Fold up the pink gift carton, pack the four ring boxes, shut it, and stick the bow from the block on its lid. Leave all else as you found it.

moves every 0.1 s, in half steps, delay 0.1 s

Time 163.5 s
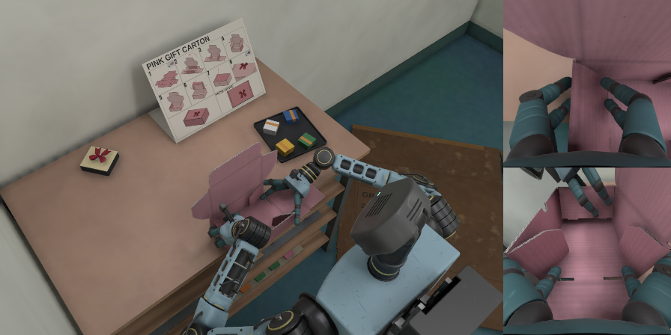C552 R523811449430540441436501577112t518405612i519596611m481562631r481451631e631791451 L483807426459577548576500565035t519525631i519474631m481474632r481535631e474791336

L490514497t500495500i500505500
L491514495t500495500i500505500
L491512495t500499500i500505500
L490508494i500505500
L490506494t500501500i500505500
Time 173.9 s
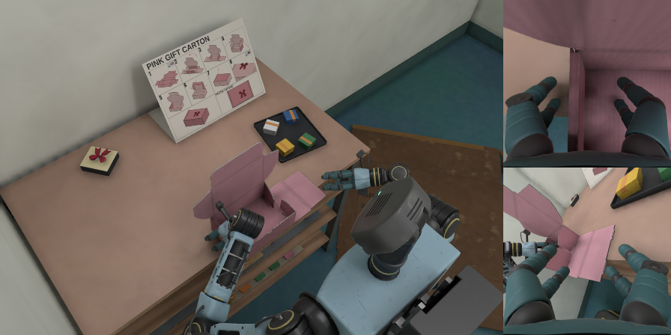C552 R569806471404526512528576559082t518452631i519550631m481536631r481465631e626814391 L484812425468588535575502566084t519550631i519450631m481450631r481551631e476792340

R544590501453546528500t500506500i500488500e510476425 Lr500481502
R515602498470526519500t500505500i500495500e510484457
R490602494483512513500t500503500i500495500e513492482
R471594490490504508500t500502500m500497500r500503500e509496493
R452570483492502505500t500506499i500491499m500490499r500510499e501498494
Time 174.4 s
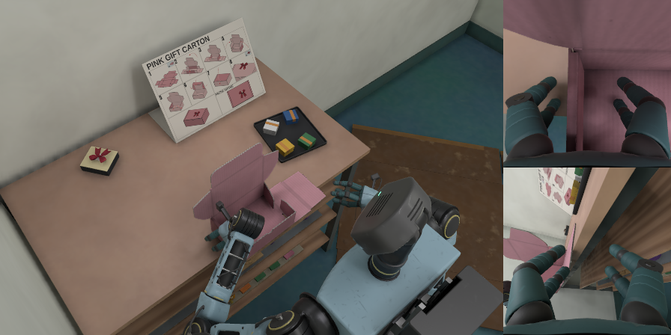C552 R577824472407516534525594524059t518463631i519538631m481536631r481465631e626810377 L485812425468588535575502566084t519550631i519450631m481450631r481550631e476792340

R435544477t500501500i500498500m500499500r500500501e502496489
R433512476m500502500r500498500e504494486
R445486479
R466448487i500501500r500497500
R481410493501500498500 Lr500483501
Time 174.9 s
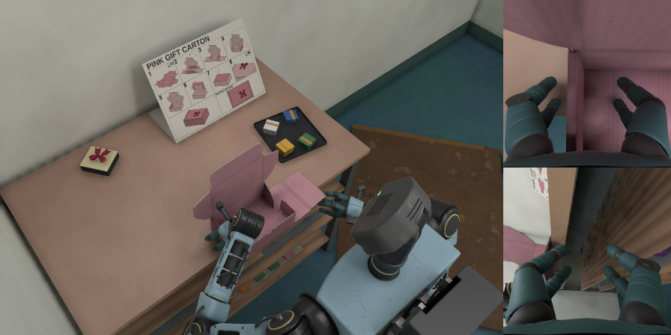C552 R566832468407515534523595520053t518465631i519535631m481534631r481466631e626809375 L484812425468588535575502566084t519550631i519450631m481450631r481550631e476792340

R481382489502500497500e525490489
R473368484505498496500e542490500
R451366485503478488500
R432372489497452477500 Lr500486502
R412390496497444470500 Lr500487502
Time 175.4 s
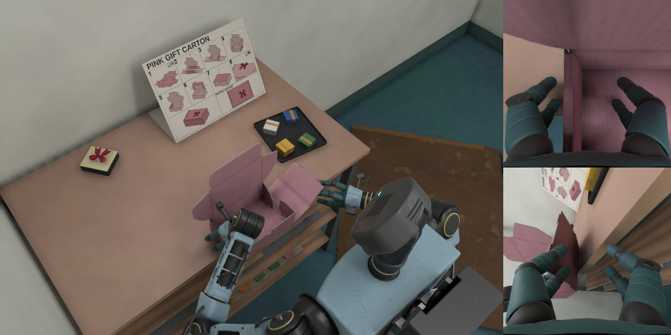C552 R561811466407518532526594522053t518465631i519535631m481535631r481466631e632808375 L484812425468588535575502566084t519550631i519450631m481450631r481547631e476792340

R395410500499452467500r500498500 Lr500488502
R379432495507472469500 Lr500490502
R368448483513486471500 Lr500491502
R377474472518496474500r500497500 Lr500493502
R395496465522500476500 Lr500493502
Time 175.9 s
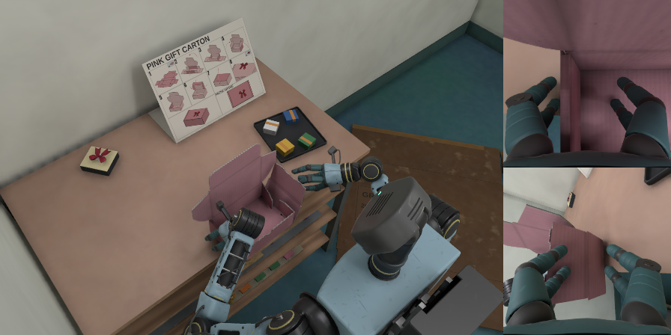C552 R540793464407537505537587532054t518465631i519535631m481535631r481466631e631813410 L485812425468588534576502565084t519550631i519450631m481450631r481545632e476792340

R420512466525500473500 Lr500494502
R436516471529500468500e447498529 Lr500494502
R451518477534500460500e444494534 Lr500495502
R461518483539500454500 Lr500496501
R468520488542500450500 Lr500497501
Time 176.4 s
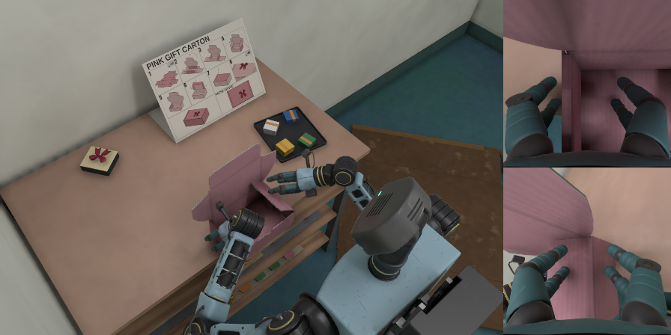C552 R524794458417554513553571547054t518465631i519535631m481535631r481464631e620812419 L484812425468588534576502565084t519550631i519450631m481450631r481546632e476792340

R473522491544500450500 Lr500497501
R477526491545500448500r500500501 Lr500498501
R482528491545502448500
R485532491545502448500r500501501 Lr500499502
R486534492544502450500
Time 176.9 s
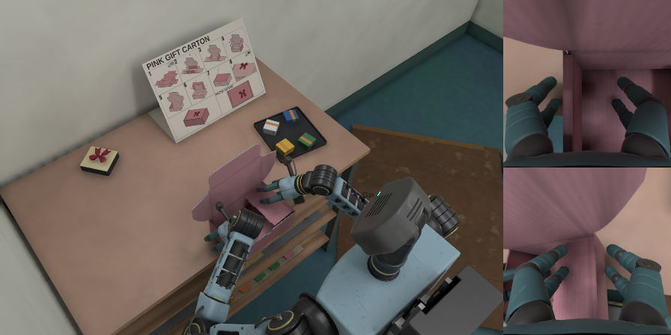C552 R519799456439572533571532562054t518465631i519535631m481535631r481463631e610808429 L484812425468588534576502565084t519550631i519450631m481450631r481547631e476792340

R490528494533500461500r500502500e466482526 Lr500499502
R495520497521500477500 Lr500500501
hold
Lr500500501
hold
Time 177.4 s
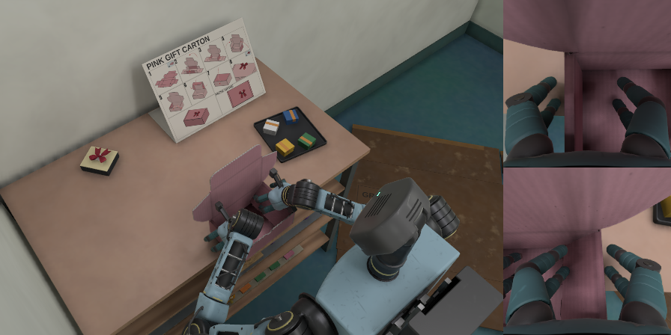C552 R517804455457576549576500565054t518465631i519535631m481535631r481464631e604805433 L484812425468588534576502565084t519550631i519450631m481450631r481548631e476792340

Lr500501501
Rt500504500i500496500m500496500
R502504504t500505500i500495500m500495500 Lr500502501
R503508507498500499500t500505500i500495500r500500499
R505512508t500505500i500495500m500495500r500500499 Lr500502501
R507512509t500505500i500495500m500495500r500501500
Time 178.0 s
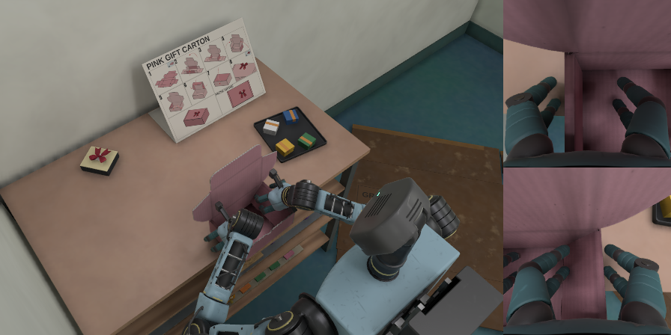C552 R518804455458576550576500565046t518469631i519531631m481532631r481464631e604805434 L484812425468588534576502565084t519550631i519450631m481450631r481548631e476792340

R507512509t500505500i500495500m500495500r500500501 Lr500503501
R507512509t500505500i500495500m500495500r500500501
R507514509t500505500i500495500m500495500
R507514509t500505500i500495500m500495500 Lr500504501
R507514509500498500500t500505500i500495500m500495500r500501500
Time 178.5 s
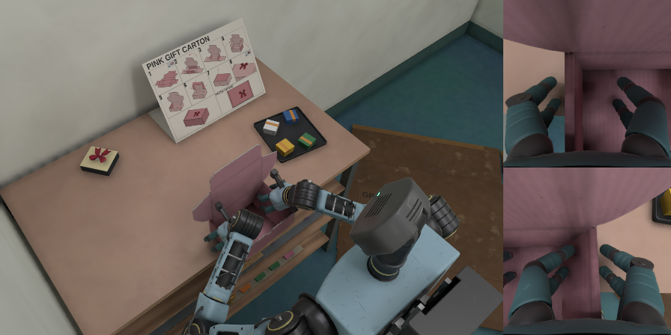C552 R519806456458576549576500565032t518476631i519525631m481525631r481463631e606806433 L484812424468588534576502565084t519550631i519450631m481450631r481549631e476792340

R507512509t500505500i500495500m500495500
R508512510t500499500i500495500m500495500r500501500
R508514510i500495500m500495500
R508512510t500503499i500496499m500496499r500504500 Lr500498501
R507508509t500515496i500484494m500484494r500519497
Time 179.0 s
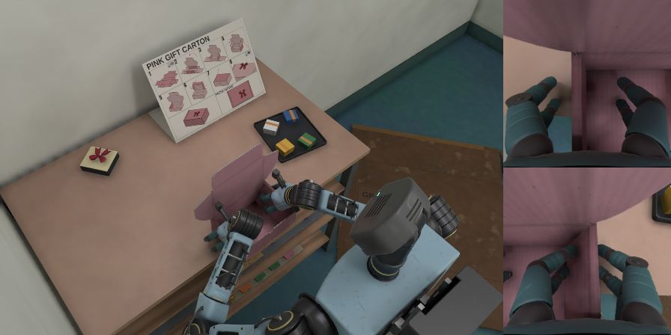C552 R520808458457576549575500566024t519479631i519519631m481519631r481463631e609806433 L484812425468588534576502565084t519550631i519450631m481450631r481554631e476792340

R505506508t500524490i500473486m500473486r500533490 Lr500495502
Rt500525488i500468482m500469482r500536487 Lr500494502
R503500502495500504500t500521489i500471483m500472484r500525490 Lr500493502
R502498501491500511500t500518491r500516494 Lr500492502
R501496498486500515500i500477486m500478487r500505499 Lr500493502
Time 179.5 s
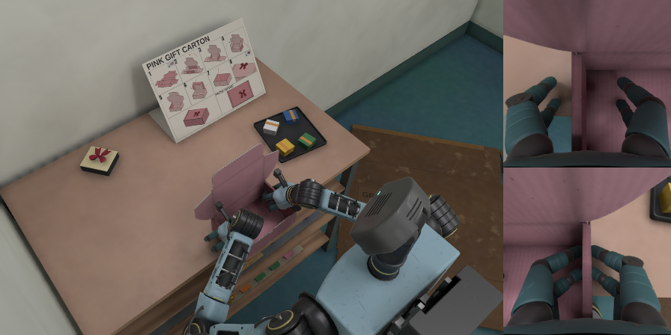C552 R522810459458576549575500566003t519489627i519509628m481509627r481489625e611806434 L484812425468588534576502565084t519550631i519450631m481450631r481553631e476792340

R501494498485500517500 Lr500492502
hold
Ri500480488 Lr500491502
R498496499497502505500
Lr500491502
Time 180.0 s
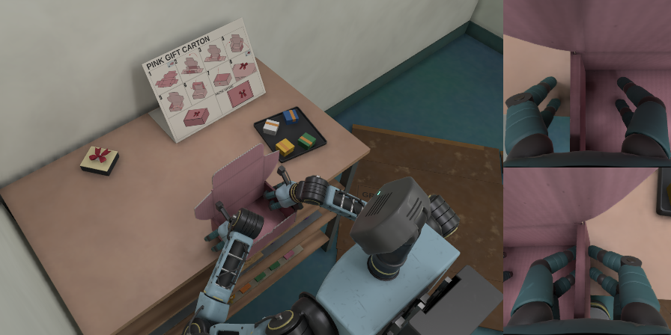C552 R522810459452576543574510566003t518488628i519507627m481509627r481488627e613807432 L484812425468588534576502565084t519550631i519450631m481450631r481553631e476792340

Lr500490502
hold
Lr500489502
hold
Rt500520490i500479487m500476486r500508497 Lr500489502
Rt500521489i500478486m500475484r500510496 Lr500488502
hold
hold
Rt500522488i500477485m500474483r500510495 Lr500488503
Lr500487503
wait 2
R498500499506502501500t501516492i500483490m500480489r500502499 Lr500486502
R497506501514502499500t501512495i500490495m500486493r500495502
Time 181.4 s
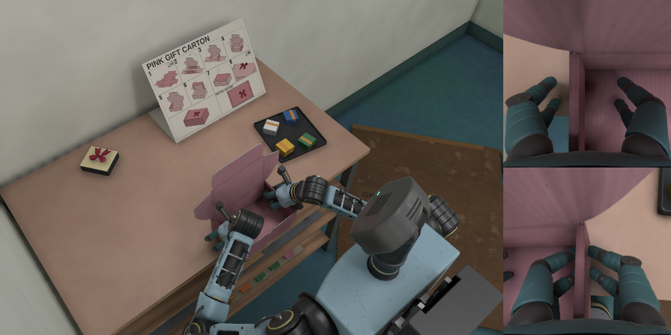C552 R522810459451576543574511566003t518488628i519507627m481509627r481489627e614807432 L484812425468588535576502565084t519550631i519450631m481450631r481551631e476792340

R497510501520504498500t501509497i500494498m500491496r500490503
R498514503521504496500t500507498i500497499m500495498r500489503e510498503
R498514503515504498500t500506498i500499500m500498500r500496501e509498505 Lr500486502
Rt500505498i500501500m500501501r500498500
Rt500504498m500502501r500499500 Lr500485502
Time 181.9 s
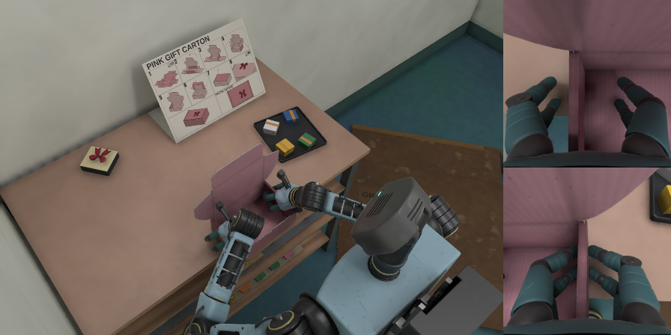C552 R522810460452571552575502566005t519486629i519508628m481508627r481479629e615807432 L484812425468588535575502566084t519550631i519450631m481450631r481551631e476792340

Ri500502500m500502501r500497500
Rt500504499m500502501
R498510503503502502500i500503501m500499500r500497501
Rt500505500i500496499m500496499r500501500
Lr500484501
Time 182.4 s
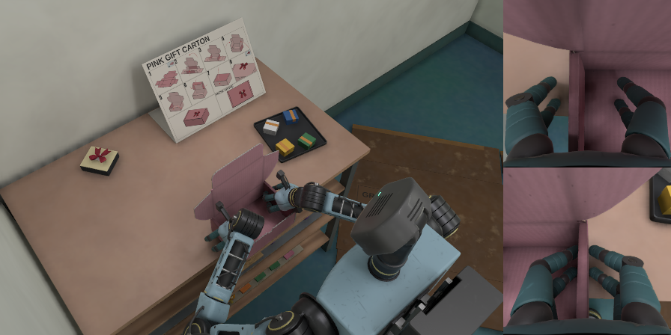C552 R522810459453572551575502566008t518486629i519510628m481510628r481477629e614807433 L484812425468588535575502566084t519550631i519450631m481450631r481551631e476792340

R500510507t500507499i500492498m500494498r500505499 L496516502493502508500t500503500i500497500m500497500r500487502
R507508516503506502500t500510496i500489495m500489495r500510497 L501508517493504508500r500488502
R512506526502510501500t500511495 L505498534493506508500
R518504536499512502500t500514495i500489495m500489495r500509497 L511488548493508508500i500499500r500490502
R521502538499512502500m500490496r500505499 L514480550496508507500r500492502
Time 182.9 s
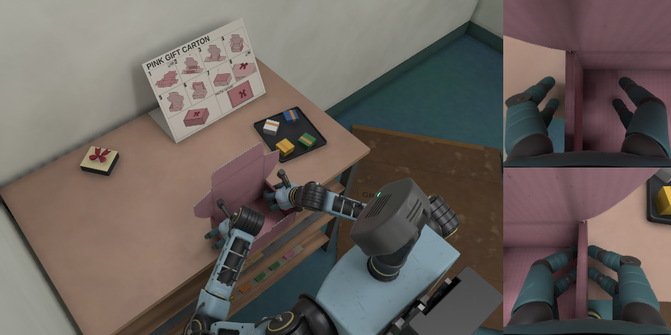C552 R522810461454572552576502565004t518486630i519507628m481507628r481485628e615807433 L485811428468588534577503564089t519552631i519447631m481448631r481548632e477792343

R517500529t500513495 L512482538r500495501
Ri500488495 Lr500504500
Lr500510498
R503500499500502500500t500510496i500490496m500494498r500502499 Lr500511498
Rt500511495i500488494m500492496r500504498 L501498498
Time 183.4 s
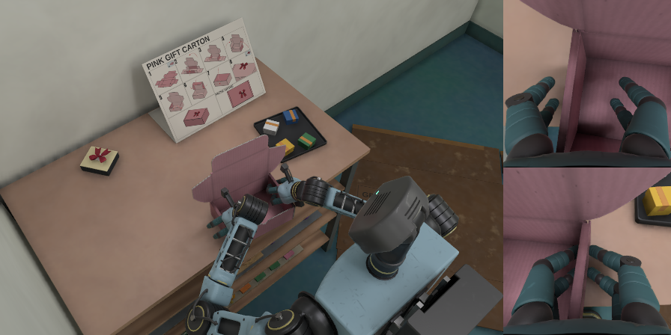C552 R525810466456571554579503561004t519488630i519508629m481506628r481484628e617807434 L486809434467588534578506562089t519552631i519447631m481447631r481547633e478791350

Rt500512495i500487494m500491496r500505498
B501499501
B509495503
B522489508
B535483512
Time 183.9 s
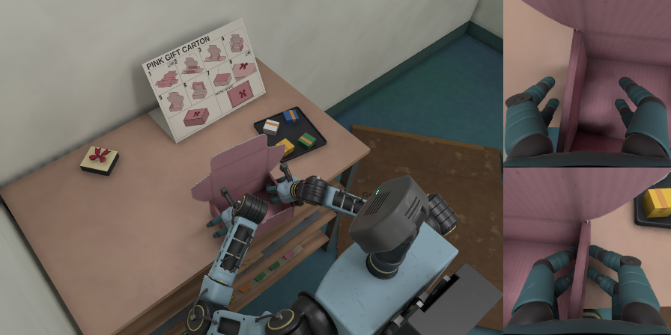C552 R524809467456571554579502561004t519488630i519508629m481506628r481484628e616807435 L486808435466588534578506562089t519552631i519447631m481447631r481553631e478791351

B543478515
B547476517
B544477516
B537481513
B525487509
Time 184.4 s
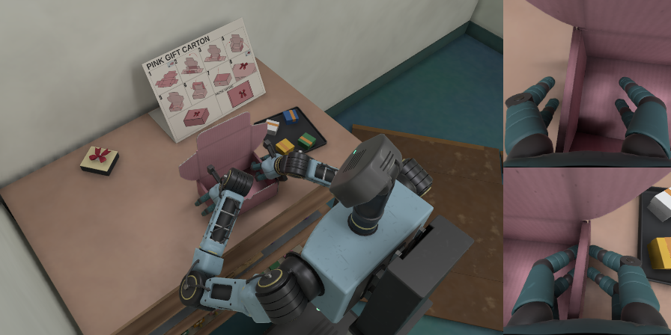C552 R511810491452572551575503566004t519488630i519508629m481506628r481484628e605806461 L475809456465588531574506567089t519552631i519447631m481447631r481553631e473790370

B511494504
R502500492
hold
hold
hold
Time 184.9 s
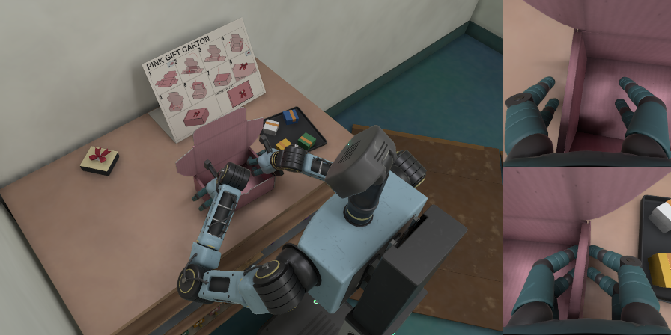C552 R509810494452571551574503567004t519488630i519508629m481506628r481484628e603807469 L473809459464588532574506568089t519552631i519447631m481447631r481553631e471791375

hold
hold
hold
R501498498t500510495i500490495m500494497 L493456503500510500500t500496500i500504500m500504500r500496500
Rt500504498i500496498m500498499r500502499 L489418507501518498500t500489500i500512500m500511500r500489500
